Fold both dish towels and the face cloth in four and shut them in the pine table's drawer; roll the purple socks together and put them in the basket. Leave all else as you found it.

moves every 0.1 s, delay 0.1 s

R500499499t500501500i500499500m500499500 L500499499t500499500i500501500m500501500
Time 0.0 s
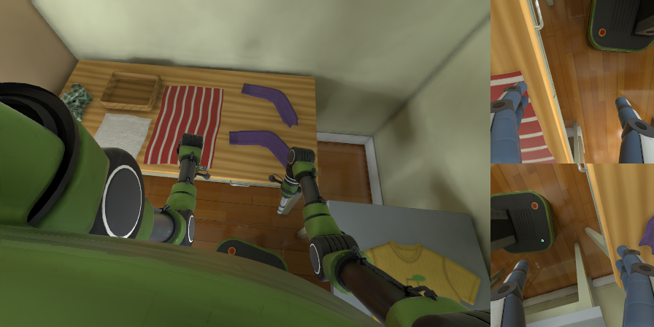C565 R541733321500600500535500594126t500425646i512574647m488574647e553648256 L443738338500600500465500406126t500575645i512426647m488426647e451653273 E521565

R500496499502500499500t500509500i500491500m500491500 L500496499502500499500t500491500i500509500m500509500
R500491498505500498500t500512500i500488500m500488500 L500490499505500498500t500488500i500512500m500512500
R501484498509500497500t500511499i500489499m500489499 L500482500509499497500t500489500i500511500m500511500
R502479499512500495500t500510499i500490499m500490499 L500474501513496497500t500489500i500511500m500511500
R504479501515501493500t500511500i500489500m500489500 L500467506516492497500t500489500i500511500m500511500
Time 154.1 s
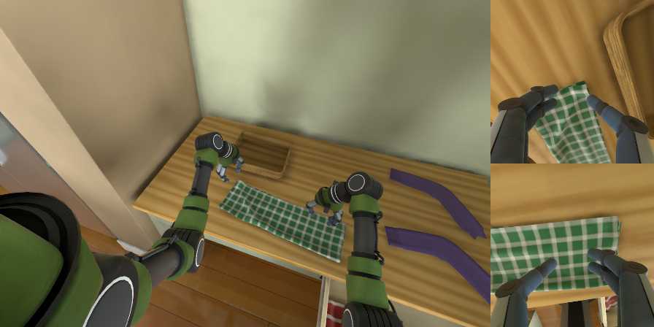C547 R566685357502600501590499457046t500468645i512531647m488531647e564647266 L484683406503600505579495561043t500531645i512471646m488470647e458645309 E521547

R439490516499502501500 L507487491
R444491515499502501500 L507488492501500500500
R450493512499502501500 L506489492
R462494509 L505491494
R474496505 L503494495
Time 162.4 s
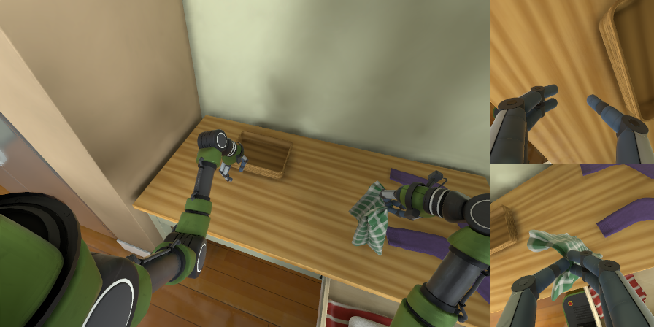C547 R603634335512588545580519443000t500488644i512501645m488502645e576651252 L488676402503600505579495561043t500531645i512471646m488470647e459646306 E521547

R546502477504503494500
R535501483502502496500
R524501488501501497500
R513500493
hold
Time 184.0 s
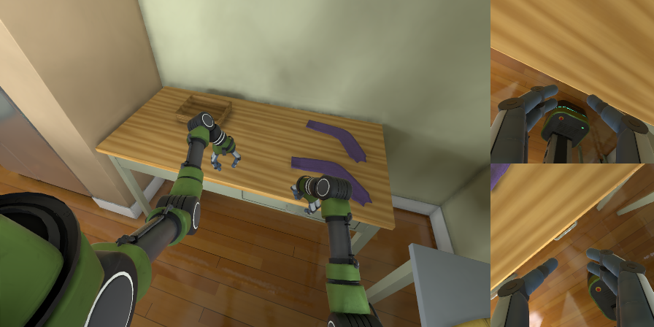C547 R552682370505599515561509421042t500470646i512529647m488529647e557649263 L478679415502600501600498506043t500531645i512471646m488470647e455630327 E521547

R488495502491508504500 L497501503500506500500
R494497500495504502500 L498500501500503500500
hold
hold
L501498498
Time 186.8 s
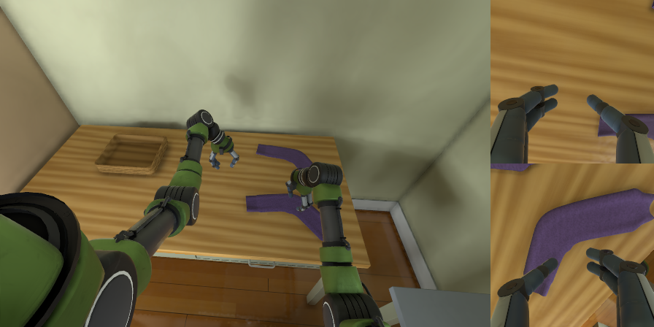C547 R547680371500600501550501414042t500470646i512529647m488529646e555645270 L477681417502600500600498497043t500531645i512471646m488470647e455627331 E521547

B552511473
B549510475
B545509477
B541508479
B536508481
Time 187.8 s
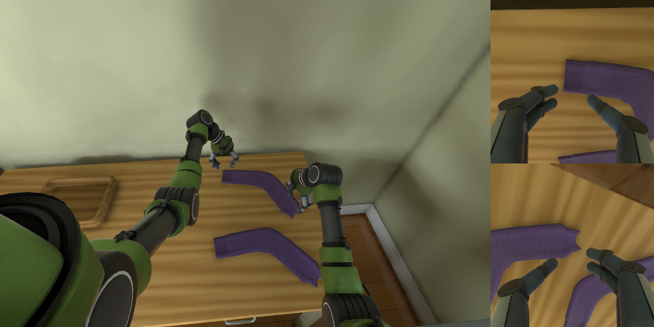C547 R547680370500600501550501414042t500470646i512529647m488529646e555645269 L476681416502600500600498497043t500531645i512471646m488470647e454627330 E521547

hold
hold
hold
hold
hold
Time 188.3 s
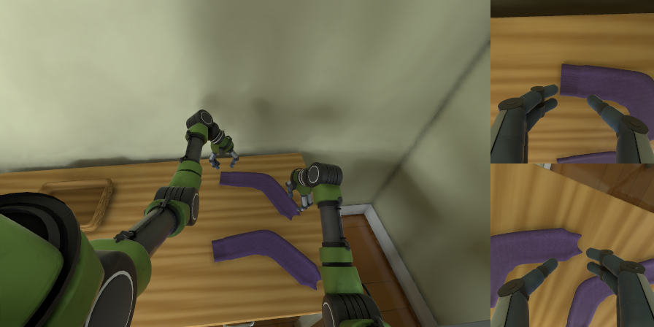C547 R547680371500600502550501414042t500470646i512529647m488529646e555645270 L477680417502600500600498497043t500531645i512471646m488470647e454627331 E521547

R501505499 L500505499500498500500
R501512499 L498511498500495500500
R501523498 L496522497501490500500
R501532498500500501500 L494530498501487500500
R501536498 L494535498501486500500
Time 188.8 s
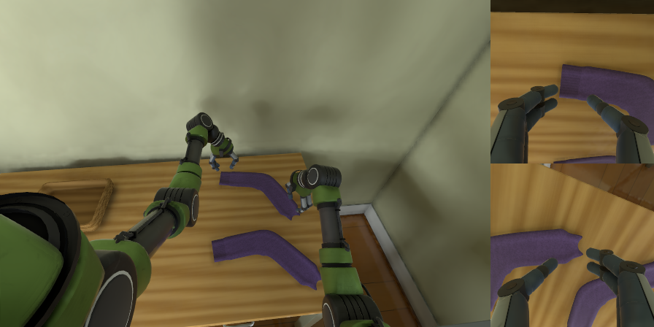C547 R547684371500600501550501414042t500470646i512529647m488529646e555645270 L476684417502600500600498502043t500531645i512471646m488470647e454628329 E521547

R501535498 L495534499501488501500
R501529499 L497528499
R501522499 L498522498501496500500
R501515499 L500515498
R500509498 L500509498
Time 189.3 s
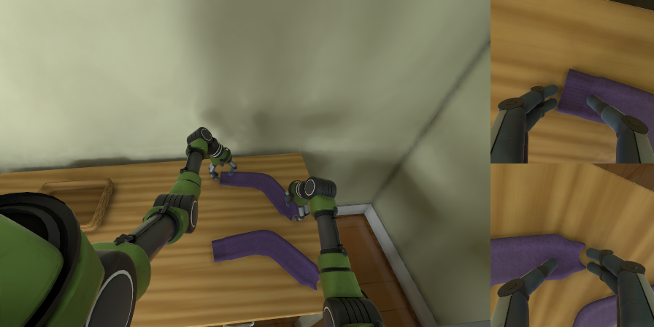C547 R547698371499600501550501414042t500470646i512529647m488529646e555646268 L474698417501600501598499517043t500531645i512471646m488470647e453631327 E521547

R500504499 L500504499
Lt500499500
hold
hold
Rt500505500i500495500m500495500 Lt500496500i500505500m500505500
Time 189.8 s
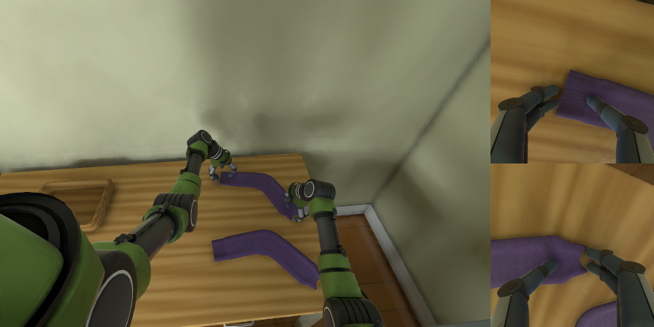C547 R547700372499600502550502414042t500470646i512529647m488529646e555646269 L474700418501600502598498518042t500530645i512471646m488471646e453630328 E521547

R500504498
Rt500505500i500495500m500495500 Lt500496500i500505500
Rt500505500i500495500m500495500 Lt500496500i500505500
Rt500505500i500495500m500495500 Lt500496500i500505500m500504500
Rt500505500i500495500m500495500 Lt500496500i500505500m500504500
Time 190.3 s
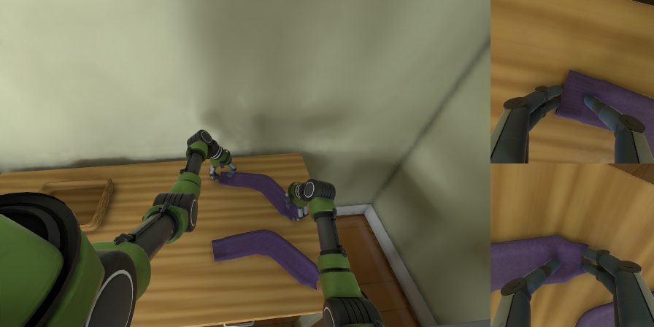C547 R547700372499600502550502414032t500475646i512524647m488523646e556646269 L474700418502600502598498518034t500526645i512477646m488473646e453630328 E521547

Rt500505500i500495500m500495500 Lt500496500i500505500m500504500
Rt500505500i500495500m500495500 Lt500496500i500505500m500504500
Rt500499500i500495500m500495500 Lt500496500i500505500m500504500
Ri500495500m500495500 Lt500496500i500505500m500499500
Ri500495500m500495500 Lt500496500i500505500
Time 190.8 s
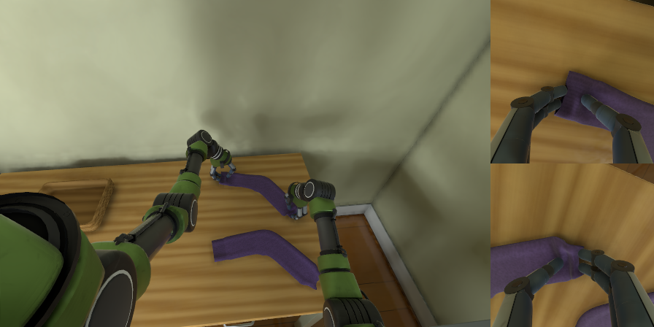C547 R547700372499600502550503414021t500478645i512516647m488515647e555646269 L474700418502600502598498518024t500522645i512485647m488477646e453630328 E521547

Ri500495500m500495500 Lt500496500i500505500
Ri500495500m500495500 Lt500496501i500505500
Ri500495500m500495500 Li500505500
Ri500495500m500495500 Lt500501500i500505500
Ri500495500m500495500 Li500505500
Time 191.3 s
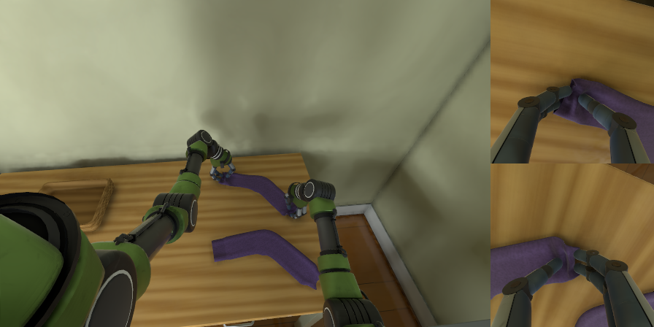C547 R547700372499600502550502414015t500477645i512510647m488508647e555646269 L474700418502600502598497518018t500518646i512491647m488475646e453630328 E521547

Ri500495500m500495500 Li500506500
Ri500495500m500495500 Li500506500
Ri500495500m500495500 Li500501499
Rt500504499i500496498m500496498 Lt500488496i500508495m500509498
Rt500517494i500488493m500488493 Lt500477490i500516491m500518495
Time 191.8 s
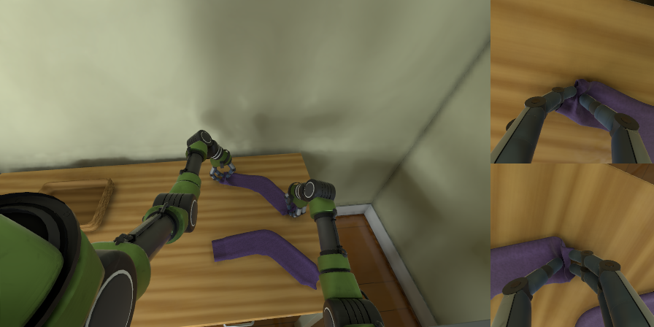C547 R547700372499600502550502414008t500477645i512503647m488501647e555646269 L474700418502600502598498518016t500519645i512497646m488475646e453630328 E521547

R501503498t500527488i500481489m500481489 Lt500472485i500520488m500523492
Rt500526487i500482489m500481489 Li500520489m500517494
Ri500483490m500482489 Lt500481490i500521488m500511496
hold
Li500522487m500509496
Lt500482490m500510496
Li500523487
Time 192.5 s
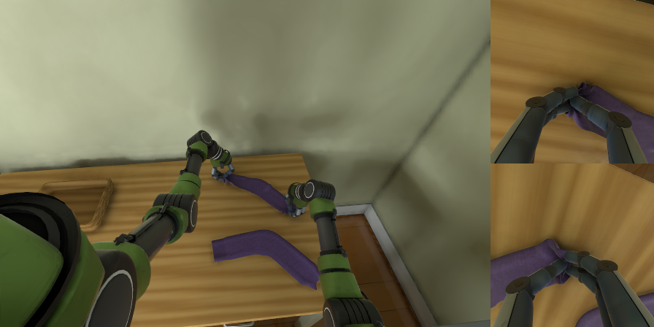C547 R547700371499600502550502414000t500484642i512497643m488496644e555646268 L474700417502600502598498518000t500506640i512500645m488492642e453631328 E521547

R500499499 L501498497500502501500
R500495499499499500500 L503495496499504501500m500510495
R499489498 L506488492499507501500t500481490
R498481497499498500500 L509481487499510501500m500511495
R498475491499497499500 L510475478499511501500
R498472483499496499500 L510472467499510501500t500482490
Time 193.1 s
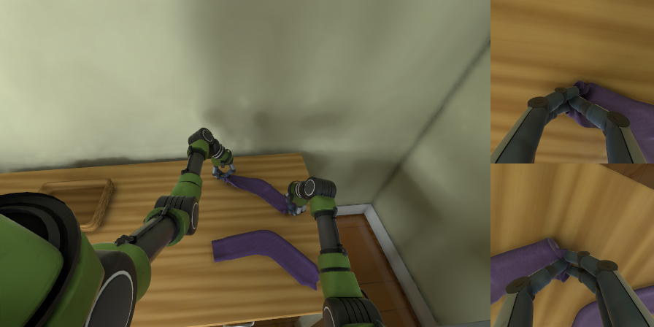C547 R547696370499600501552501414000t500484642i512497643m488496644e555646268 L476696414501600501600499509000t500504640i512501646m488492643e454631326 E521547

R501475473499496499500 L507474457499507501500t500482489
R503480464500495500500 L504479448499502500500m500512494
R506486457500494500500 L502485442499498500500t500482489
R506491454500493500500 L501491439499496500500
R506495453499493500500 L501495438500495501500
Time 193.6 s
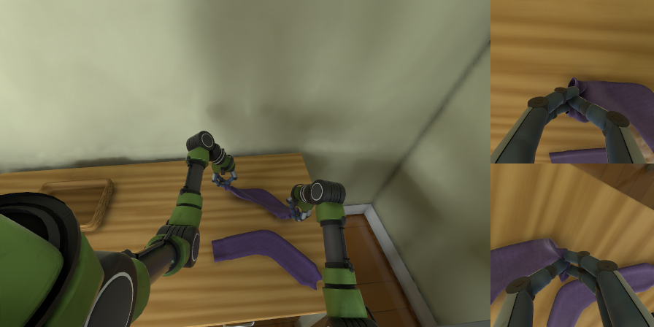C547 R548687357500600500558500418000t500484642i512497643m488496644e556650260 L478687395500600501600500504000t500504640i512501646m488492643e455644311 E521547

R506498453499492500500 L501499438500494501500
R507500453499493500500 L501500438499494500500
R507501453500494500500 L501501438499495500500
R507503454500495500500 L500502439
R506505456499496500500 L500504441499498500500
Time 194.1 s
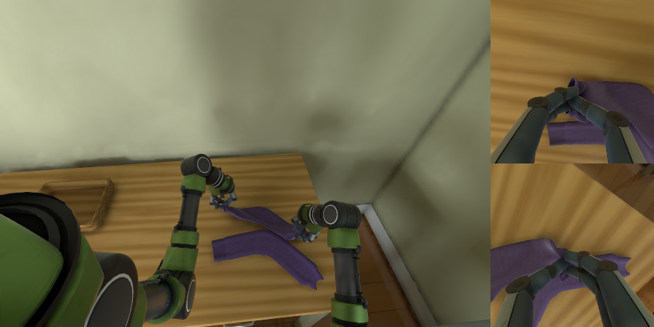C547 R550687338500600500566500425000t500485642i512497643m488496644e556656244 L478687368499600501599501511000t500504640i512501646m488492643e454655286 E521547

R506507459499497500500 L500507446499498500500
R505510463499497500500 L500511451499497500500
R504513466 L500514456
R504516468500497500500 L500516459499498500500
R504517471 L500516463500498500500
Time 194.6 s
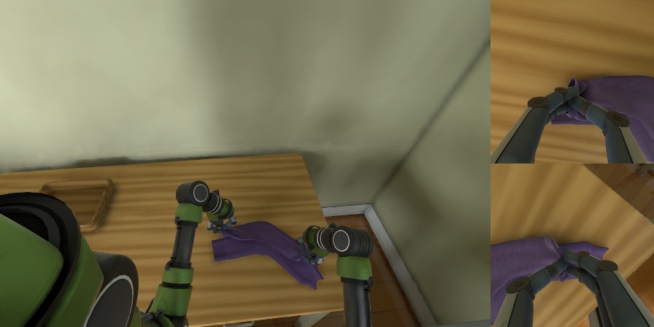C547 R552691321500600500569500428000t500485642i512497643m488496644e555659228 L478691347499600500599501515000t500504640i512501646m488492643e452659264 E521547

R503515475500498500500 L500515466500498500500
R502512480 L500512473
R502509485499499500500 L500509480499499500500
R501506490499499500500 L500505488
R501503495500499500500 L500503494
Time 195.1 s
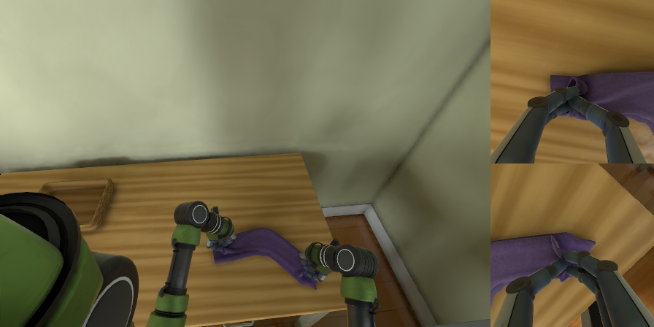C547 R554697313500600500571500430000t500485642i512497643m488496644e554659217 L478697335499600499599501517000t500504640i512501646m488492643e450658249 E521547

hold
hold
hold
R501499498 L498499498501500500500m500512495
R502499497t500516493i500494495m500493494 L497499498t500491495i500511492m500505498
R503499496t500501500i500513501m500514501 L495500498t500509502i500490499m500492502
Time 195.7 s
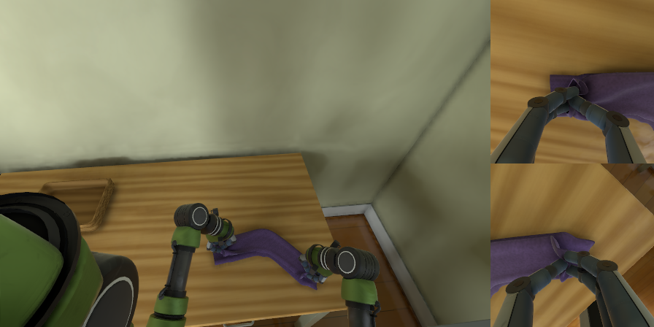C547 R554697312500600500572500430000t500485642i512497643m488496644e554659216 L478697334499600499599501517000t500504640i512501646m488492643e450658248 E521547

R504500495t500490503i500527503m500528503 L494500498t500522505i500478500m500483503
R506500493501500501500t500486504i500528504m500528503 L491500498500499499500t500525506i500474502m500482504
R508500491503500502500t500488503i500519502 L488500497501499497500t500516503m500489502
R509502490504500504500i500508500m500508500 L486503497502498494500t500506501i500490501
R508505490505499505500t500499500i500502500m500502500 L486506497502498493500
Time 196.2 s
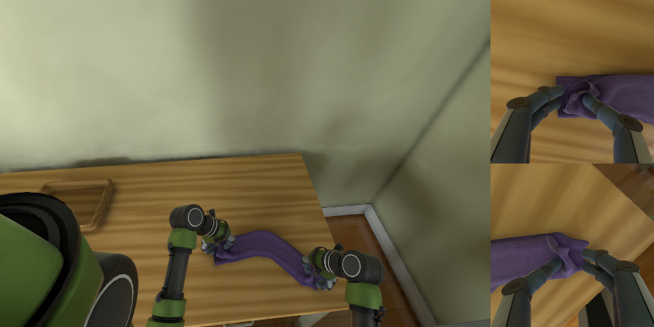C547 R556697309499600501572501430034t500474646i512525647m488524647e553659213 L475697333501600500598499518033t500526645i512477647m488475647e450658246 E521547

R506507493 L490507498502498495500i500499500
R503507496 L495508499501499497500
R501505498i500499500
hold
hold
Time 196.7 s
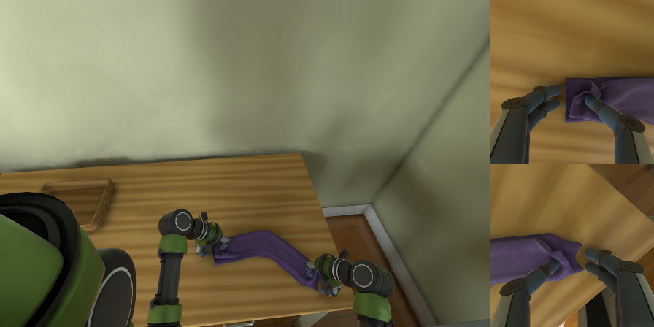C547 R558700307494600505572508431037t500473646i512526646m488526646e552658210 L471700333507600502598492520036t500527646i512474646m488474646e452657243 E521547

hold
R498503500500500501500t500506499i500495500m500496500 L501503500t500495500i500504501m500504501
R498503501501501501500 L502503500499500499500i500504500
R497503502t500505500m500496500 L503503500t500495500i500505500m500504500
R497503502501500501500t500504500i500496500m500496500 L504503500500500498500t500495500i500505500m500505500
R497503502t500504500i500496500 L504503500500500498500t500494500i500505500m500505500
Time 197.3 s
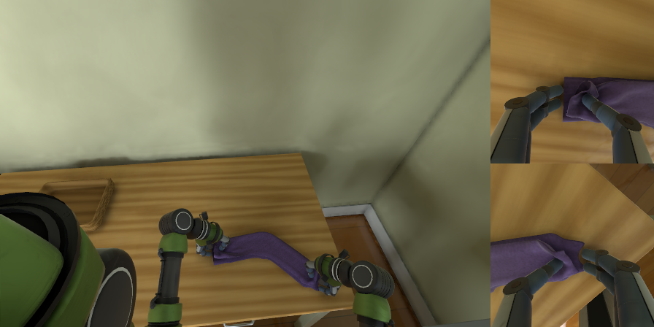C547 R558700308494600506571509431028t500478645i512522646m488523646e552658210 L472700333508600502598492520028t500523646i512478646m488477646e452657244 E521547

R498503502501500502500t500505500i500496500m500496500 L504503500500500498500t500494500i500505500m500505500
R498503502t500504500i500496500 L503503500500500498500t500494500i500505500m500504500
R498503502502500502500t500504500i500496500m500496500 L503503500500500498500t500494499i500504500m500504500
R497503502502500502500t500505500i500496501m500497501 L503503500500500497500t500494499i500504500m500504500
R497503502502500502500i500496501m500497501 L503503500t500494499i500504500m500504500
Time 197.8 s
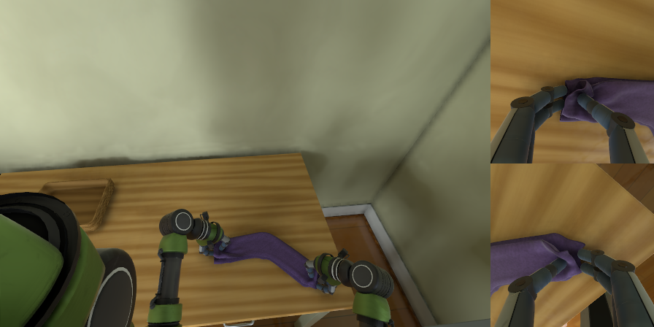C547 R557700309492599508571511431017t500483645i512516646m488519646e552658210 L473700334511599502597489520015t500516646i512485646m488483646e452657244 E521547

R497503502502500502500t500505500i500496501m500497501 L503503500501500497500t500495500i500504500m500504500
R497504502502500502500t500505500i500495500m500496500 L503503500501500497500t500496500i500504500m500504500
R497504502503500503500t500505500i500495500m500496500 L503503500501500496500t500495500i500504500
R498504502503500503500t500505500i500495500m500496501 L502503500500500496500t500495500i500504500m500504500
Rt500505500i500495500m500497501 L502503500500500497500t500496500i500504500
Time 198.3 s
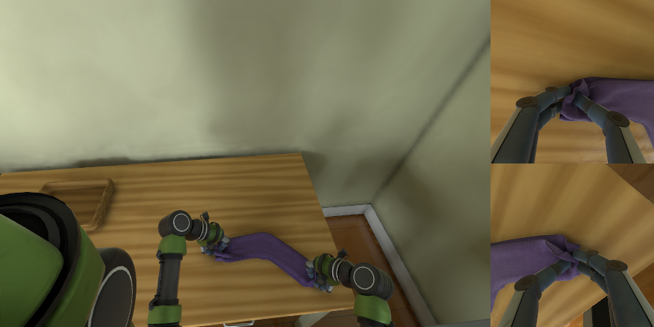C547 R556700310488599511571516431005t500490646i512509647m488514646e551658209 L475700334516599504597484520003t500509645i512490646m488488646e452657243 E521547

Rt500505500i500495500m500496501 Lt500501500i500504500m500504500
R500504500500500501500t500501500i500494500m500496501 Lt500501500i500505500m500504500
Ri500494499m500495500 Li500505500m500505500
Ri500494499m500494500 Li500505500
Rm500494500 Li500506500m500505500
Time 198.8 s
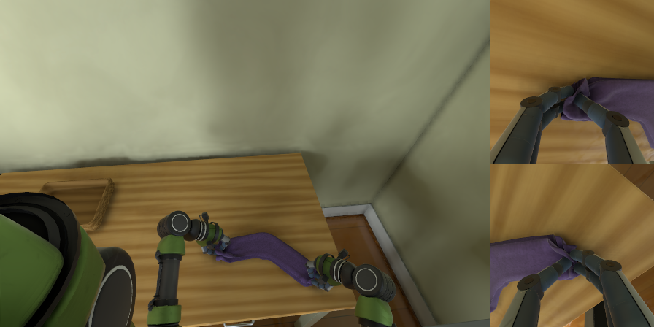C547 R556700310486598513571519432000t500491646i512505647m488508647e551658209 L475700334518598504596482520001t500511646i512494647m488492647e453657243 E521547

R499504500i500495499m500494499 Li500506500m500505500
Rm500493499 Li500505499m500506499
Rt500512495i500491496m500492496 Lm500506499
Rt500521489i500483491m500485492 Lt500488495i500510496m500508496
Rt500528483i500477487m500479488 Lt500478489i500517491m500515492
Lt500471483i500522487m500520488
Rm500480489 Lt500473484
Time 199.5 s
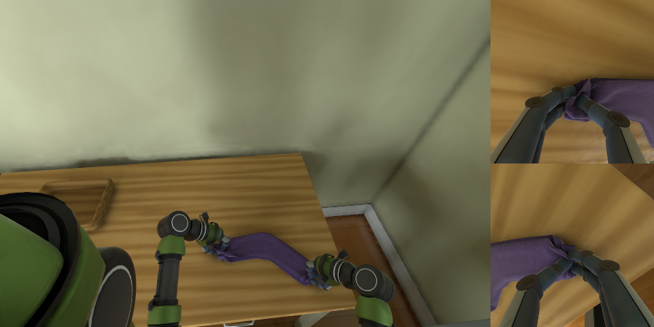C547 R556700310486598513571519432000t500491645i512503647m488504647e551658209 L475700334518598504596482520000t500511646i512497647m488497646e453657243 E521547

R499502500499500499500 L500503499501501498500
R496497503497500497500 L499502499504502494500t500474485
R492491507495500495500 L499501499506503489500
R487483512492500492500 L499501499508504486500
R483477516490500489500 L499500499508504485500m500518490
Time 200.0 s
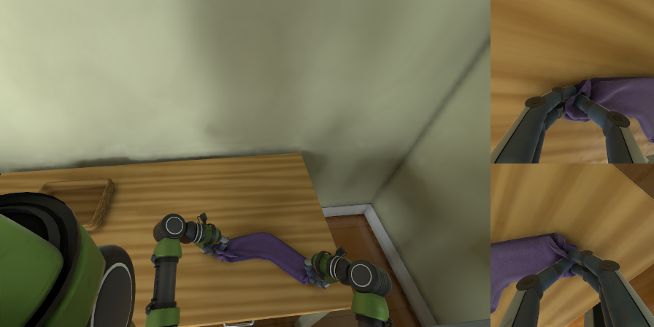C547 R554698311490599509571514431000t500491645i512503647m488504647e552658210 L475700334526596508595473517000t500510645i512497647m488497646e454657241 E521547

R480476519488500487500 L498499499509504485500
R478479520487500486500 L498499499509504485500
R477485521486500486500 L498499499510504485500
R477492521486500486500 L499499499510504485500
R477502522486500485500 L499498499510503486500
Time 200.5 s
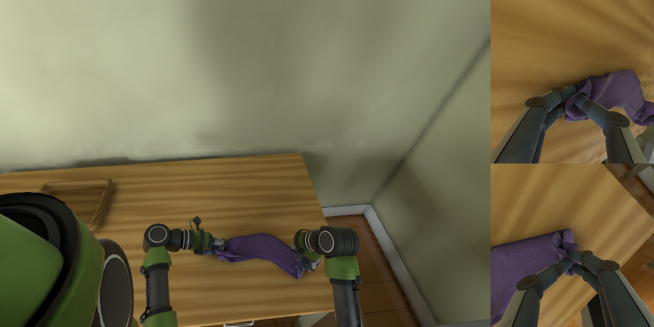C547 R546690319510599491571487431000t500491645i512503647m488504647e555659228 L475699334548586518587451506000t500510645i512497647m488497646e458656240 E521547

R477510522486500485500 L499498499510503486500
R477516521486500486500 L499498499510503486500
R479517519487500487500 L499499498510503485500
R482516515490500489500 L499499499511503486500
R487512510493500492500 L499499499510503488500
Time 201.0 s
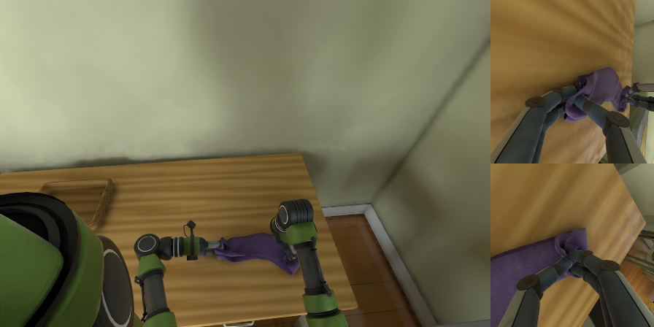C547 R537695328530590470565457437000t500491645i512503647m488504647e550655249 L475699333566570527574433493000t500510645i512497647m488497646e460657242 E521547

R494507505 L499499499506502492500
hold
hold
hold
R500500499
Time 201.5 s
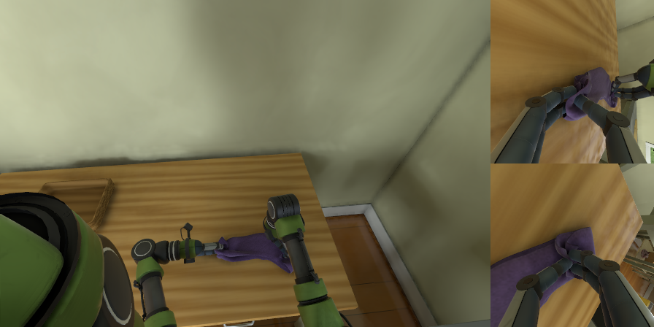C547 R535697330535587466563451439000t500491645i512504647m488504647e547652255 L475698333573562530567427487000t500510645i512497647m488497646e460657244 E521547

hold
R500501499 L501500499
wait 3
R499499501t500524486i500480489m500482490
R498498502t500510493i500494494m500496495
R496496504t500490499i500514499m500514500 L500500499
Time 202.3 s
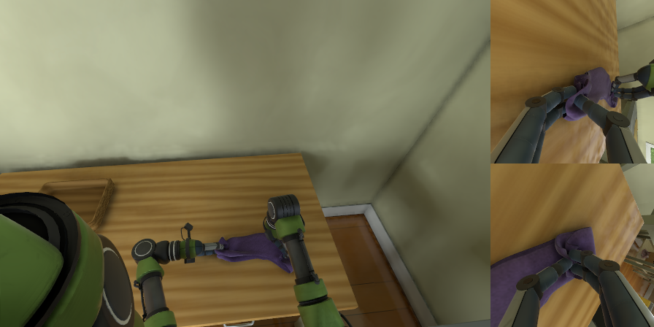C547 R535698330535587466563451439000t500491645i512504647m488504647e547652255 L475698333572562530567427487000t500510645i512497647m488497646e460657244 E521547

R496495503t500480501i500524500m500523501
R496490503t500477502i500525501m500524501
R497485502501500501500t500487501i500515500m500514500
R500481499503500503500i500505500m500505500
R505481495506500506500
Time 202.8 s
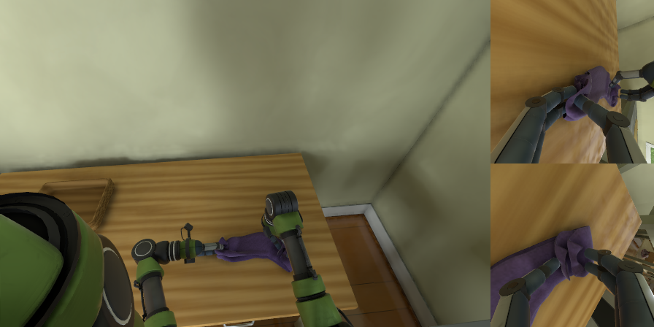C547 R533695332535588466563452439039t500471645i512528647m488527646e546651257 L475698333573562530567427487000t500510645i512497647m488497646e460657244 E521547

R511485490510500510500
R515489486513500513500
R517492483514500515500
R517493482514500515500
R517494482514500515500
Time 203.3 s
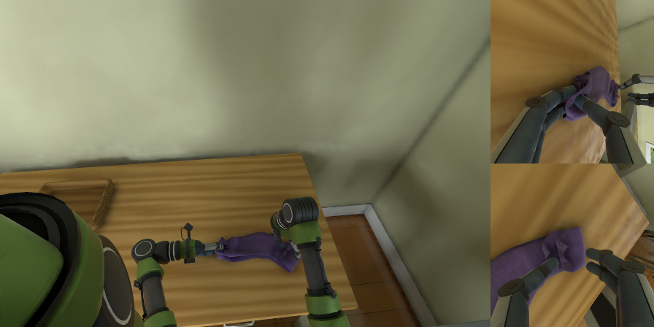C547 R537689328521596480569471434041t500471645i512528647m488528647e551655246 L475698333573562530567427487000t500510645i512497647m488497646e460657244 E521547

R517494483514500515500
R517494483515500515500
R517494483514500514500
R514495485512500512500
R511496489509500509500
